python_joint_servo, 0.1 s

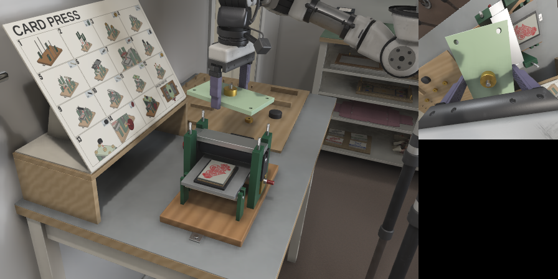R joints 12 106 -79 102 -72 98 -71, 601 315 214, 0 -1 -100, 28 96 -1, 96. Torso joints 618. Base. Camera 357 1095 550, 30 -82 -48, -93 -37 4
arm.servo_j([0.214, 1.842, -1.374, 1.785, -1.258, 1.708, -1.244])
arm.gripper.move(0.096)
torso.move(0.618)
base.move(0.000, 0.000, 0.000)

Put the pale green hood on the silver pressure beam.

arm.servo_j([0.082, 1.864, -1.363, 1.688, -1.251, 1.737, -1.360])
arm.gripper.move(0.082)
